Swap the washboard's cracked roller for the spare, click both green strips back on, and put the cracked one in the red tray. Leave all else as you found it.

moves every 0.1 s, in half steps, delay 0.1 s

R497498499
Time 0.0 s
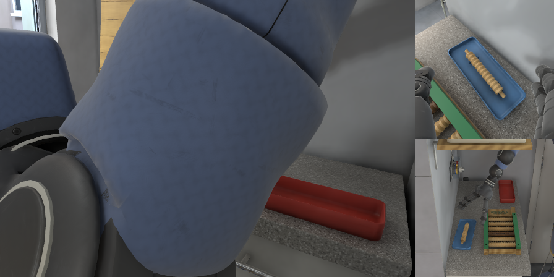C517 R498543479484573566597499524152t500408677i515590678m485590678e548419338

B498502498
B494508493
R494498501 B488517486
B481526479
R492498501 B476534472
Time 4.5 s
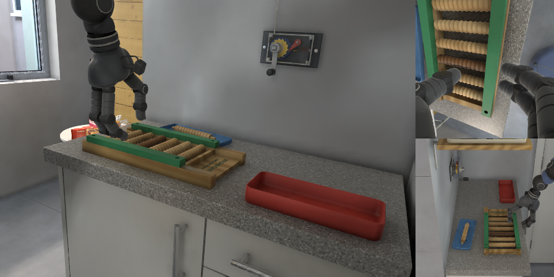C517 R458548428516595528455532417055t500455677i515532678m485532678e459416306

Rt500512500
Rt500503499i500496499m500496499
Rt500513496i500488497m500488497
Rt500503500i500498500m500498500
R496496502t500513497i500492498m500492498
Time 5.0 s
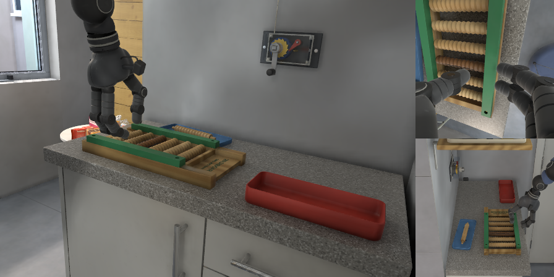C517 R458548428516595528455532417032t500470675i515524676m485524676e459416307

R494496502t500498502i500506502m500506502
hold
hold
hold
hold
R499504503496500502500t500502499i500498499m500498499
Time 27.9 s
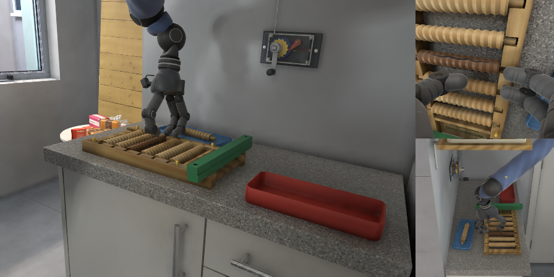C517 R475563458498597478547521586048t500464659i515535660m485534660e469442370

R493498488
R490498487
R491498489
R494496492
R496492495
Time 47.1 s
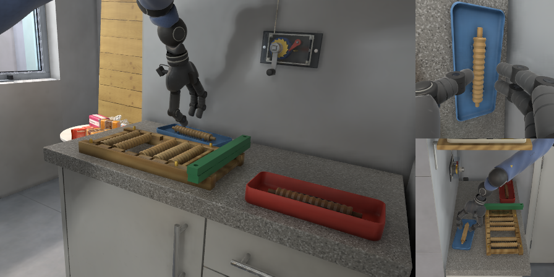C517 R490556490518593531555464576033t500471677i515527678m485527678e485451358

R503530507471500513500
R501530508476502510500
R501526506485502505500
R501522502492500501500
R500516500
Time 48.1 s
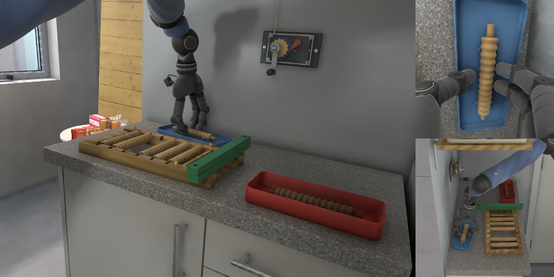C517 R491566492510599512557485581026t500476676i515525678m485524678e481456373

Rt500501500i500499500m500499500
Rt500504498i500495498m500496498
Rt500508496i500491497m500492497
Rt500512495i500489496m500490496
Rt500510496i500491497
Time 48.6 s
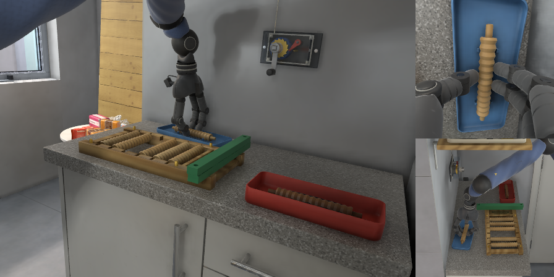C517 R491567492510599512557484581018t500481675i515521677m485521677e481456372

R498492501t500511496i500491497m500491497
R497484499m500491498
R497464497
R496446495500498500500
R491434489501490497500e481464480
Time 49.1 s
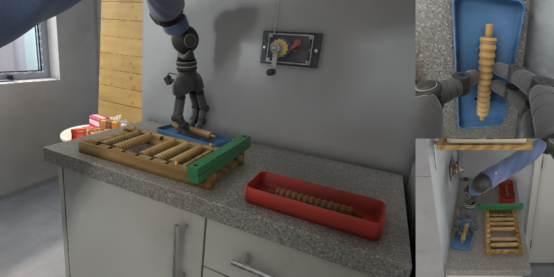C517 R491560491510599512557484581017t500481675i515521677m485521677e479453371

R484430479501478493500e477452466
R474440461502458488500e482448449
R468456446500440485500e490446430
R465468439501430482500e494448420
R461472436501424482500e495452413
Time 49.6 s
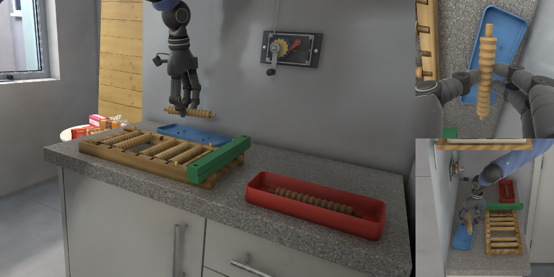C517 R485546481515597519515479596017t500481675i515521677m485521677e474438355

R460480432498424486500e495460417
R459488431493426490500e495468428
R458504427483426496500e495476448
R455520426476424500500e489482470
R452528425473426503500e483482486
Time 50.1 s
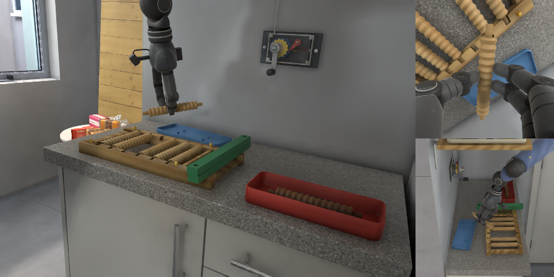C517 R475545463509597520453486587017t500481675i515521677m485521677e471429338

R454530424471428504500e474480496
R458530433473436503500e471482508
R465532445477448503500e475488517
R477532466486468502500
R489530485492486501500
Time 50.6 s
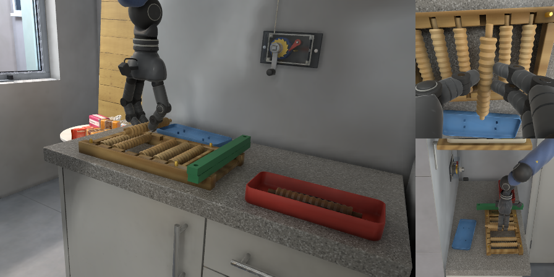C517 R464554446501600502413500549017t500481675i515521677m485521677e465424338

R497524497
R498514501
R496506502
hold
hold
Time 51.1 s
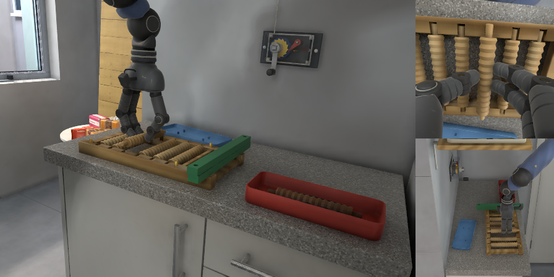C517 R464559444500600500411500546017t500481675i515521677m485521677e466426340

hold
R499500503502500499500
R500502504
R500504504504498498500
R499504503
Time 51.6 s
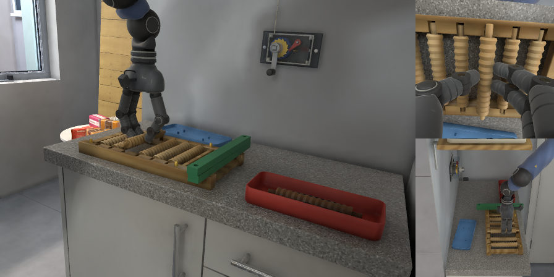C517 R464560445501600501411500545017t500481675i515521677m485521677e467426340

R498506501
R498506501
R496506502i500491498m500490497
R496506502
R498506501
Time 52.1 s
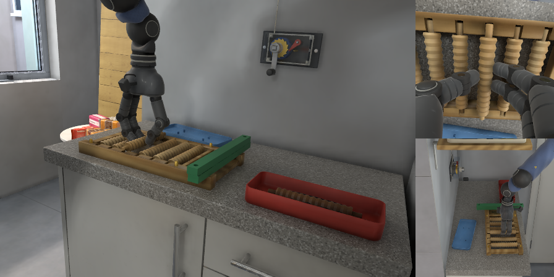C517 R464562445501600502411500545017t500481675i515521678m485520677e468427340

R498506501
R498506501
R496506502
hold
hold
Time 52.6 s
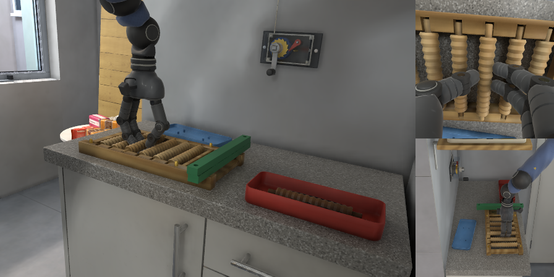C517 R464563445501600502411500545017t500481675i515520678m485520677e469428341

hold
hold
hold
R498500501t500506498i500496498m500495498
Rt500501500i500499500m500499500
R496498502t500499500i500501500m500501500
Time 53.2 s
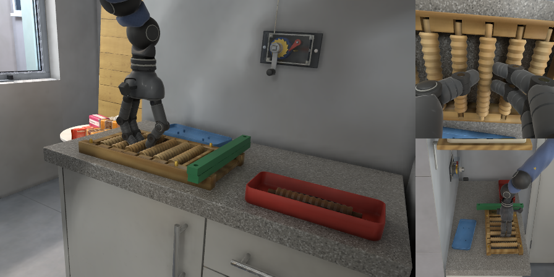C517 R464563445501600502411500545018t500480675i515521677m485521678e469428341

R496494502i500501500m500501500
R498488501
R498478501e486488497
R504470498501500497500t500493500i500506500m500506500e484484489
R512466493504500494500t500492501i500507500m500507500e490486476
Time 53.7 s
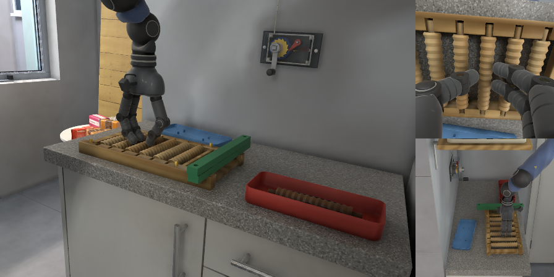C517 R465558445502600502411501545025t500476675i515524677m485524678e467426339

R533460481511500491500e497484447
R561452469520502485500t500496501e500480415
R582446458524502481500e504482394
R591448454525500478500e505490387
R598460454522500480500e510498398
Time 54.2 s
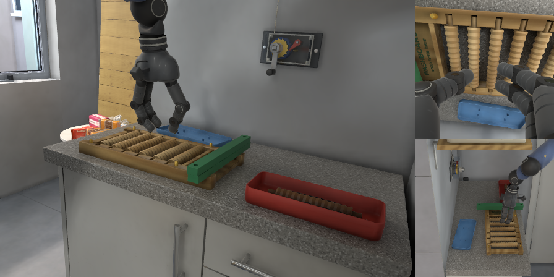C517 R482547436515597519411505546035t500471676i515528678m485528678e466421316

R601478452513500484500e516508421
R602496454506502489500e522514445
R601510456501502491500e523518462
R586512463497502493500e530522474
R558510473e539532479
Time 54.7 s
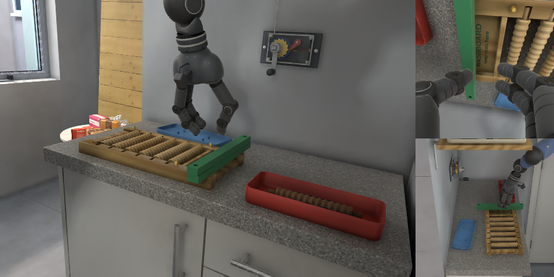C517 R510546424525594524412511547035t500471676i515528678m485528678e472425301

R531504487e537530484
R509500496498500496500e519516494
hold
hold
hold
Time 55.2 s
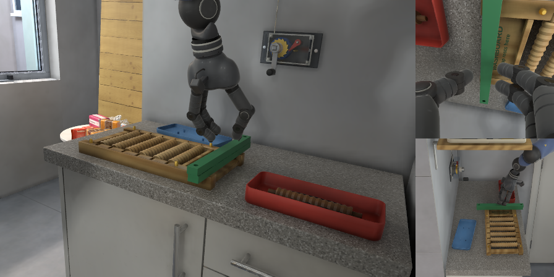C517 R514547422526594523413513547035t500471676i515528678m485528678e476428299

hold
R501500502494502507500i500501500
R502504504487502514500i500500501
R505514507476500526500
R508520508469500533500
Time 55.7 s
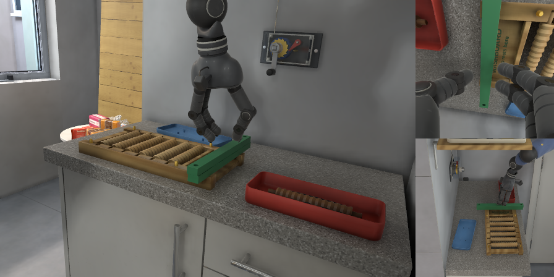C517 R514549422516598514412508547036t500470676i515529678m485528678e478429306

R506524508471502530500i500499500
R501524506480502519500e509514570
R498522501491500508500e506510539
R497520499
R497516499
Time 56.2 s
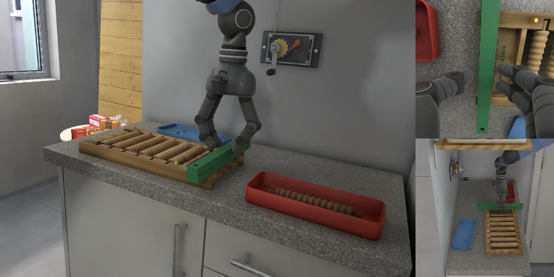C517 R515556422500600499412500547035t500470676i515528678m485528678e480433320

R498510501t500504500i500495499m500497500
Rt500511500i500489499m500489500
R497500503t500507500i500493500m500493500
Rt500508497i500494498m500494498
Rt500519492i500485495m500486495
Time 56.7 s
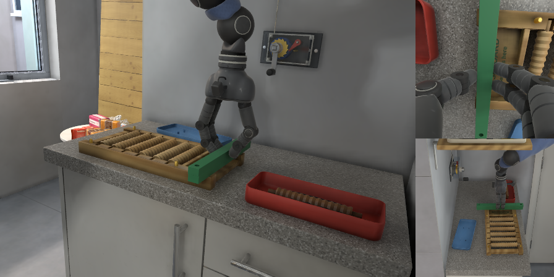C517 R515557422500600499412500547021t500478676i515521678m485522678e481433320

Rt500531484i500475489m500477490
R498496501t500532484i500473489m500475490
R498492501m500475490
R494488502500502500500t500531484
R487484510500510500500
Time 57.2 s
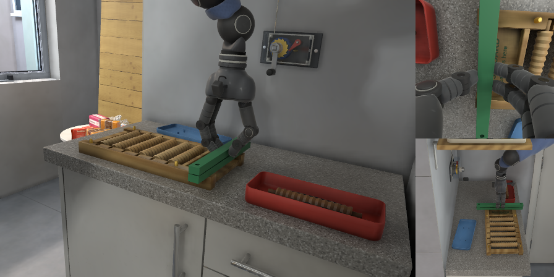C517 R515556422500600500412500547017t500480675i515520677m485520677e481433320

R479482522500522500500
R465484539500542500500
R450490556500560500500e509516542
R442496567499572498500e510520552
R437498571500576500500e513524555
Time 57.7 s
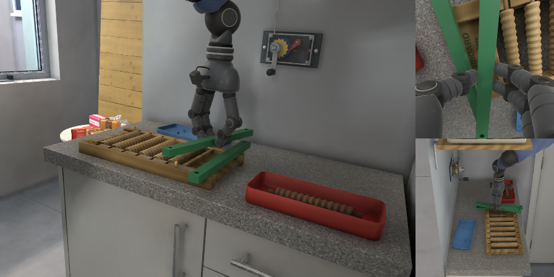C517 R503554436500600499446501584017t500480675i515520677m485520677e482435328

R436498569500578500500
R438498568500576500500
R434502570500576500500
R436504569502576499500e507532562
R440504567502574499500e503528562
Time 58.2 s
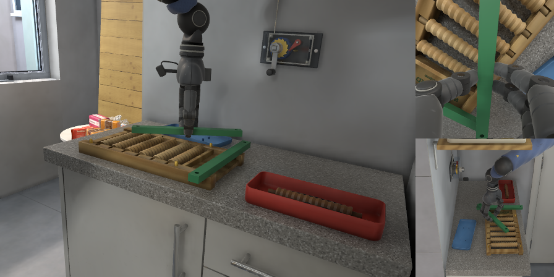C517 R489554452500600499507501600017t500480675i515520677m485520677e484443344

R446504561502566499500e503530558
R458508544500550500500e505528546
R471510530501532502500i500473488m500475489e506524530
R486508513501516502500
R494506502
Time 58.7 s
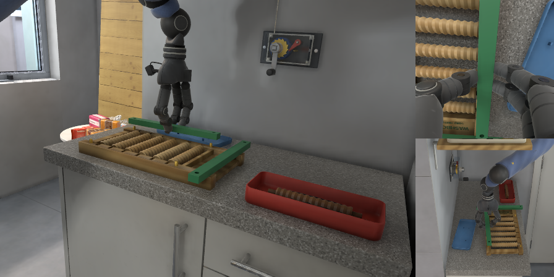C517 R480557463500600499546501589017t500480675i515520677m485520677e484448354

hold
R498500501
hold
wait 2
R496502500
R493504499502502499500
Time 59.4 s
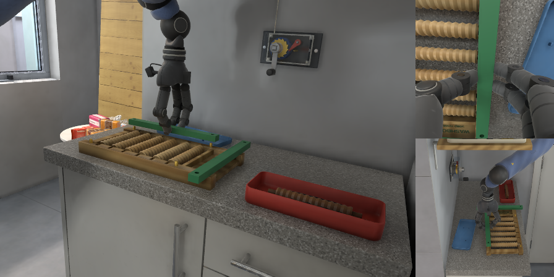C517 R479558463500600499546501589017t500480675i515520677m485520677e485449354

R495506498
R497508499
R498508501
R498508501
R498508501
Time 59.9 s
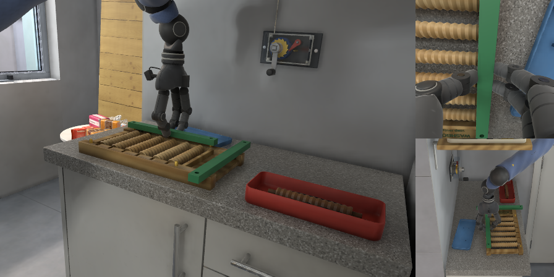C517 R479560463500600500547500588017t500480675i515520677m485520677e487450354

R498508501
R496508502
R496508502
R496512502
R498516501
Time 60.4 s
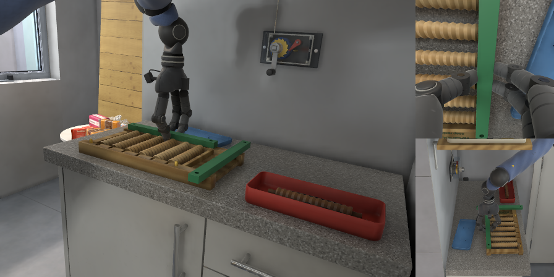C517 R479562463500600501547500588017t500480675i515520677m485520677e488451354

R497520499
R497522499
hold
hold
R496512502
R496504502t500524489i500480493m500481493
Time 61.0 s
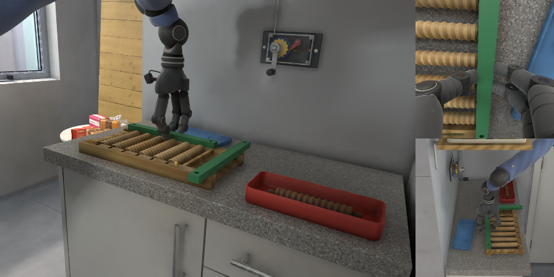C517 R479562463500600501547499588017t500480675i515520677m485520676e488452354

R496502500t500509497i500493498m500493498
Rt500499500i500501500m500501500
Rt500498500i500502500m500502500
Rm500502500
hold
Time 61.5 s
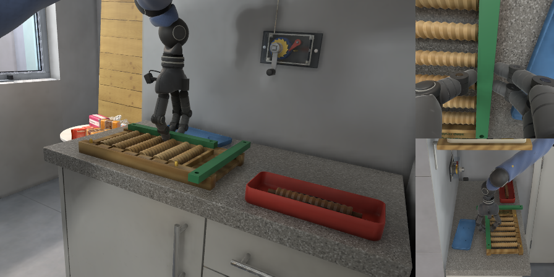C517 R479562463500600500547500588023t500477675i515522677m485523677e488452354

R498498501
R498492501e493492503
R498486501e492490501
R496476502
R497468499499498498500t500497500i500503500m500503500
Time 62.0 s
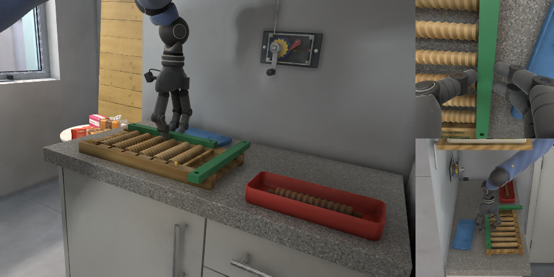C517 R479559463500600500547500588023t500477675i515522677m485523677e486450354

R507464491502490495500t500495501i500505500m500504501
R515466478504478489500t500494501
R528468459510458483500i500504501m500503501
R539472444513440475500e500460404
R548474434516432471500t500498500e503462381
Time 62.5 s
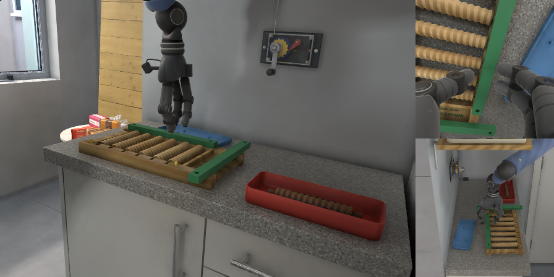C517 R487551453514599510511488599034t500471676i515528678m485528678e484441340

R549476431516430471500e509474370
R551482432510428472500e511486375
R554488433502428473500e509494389
R556500432490426476500e505498411
R558508432481426476500e499496431
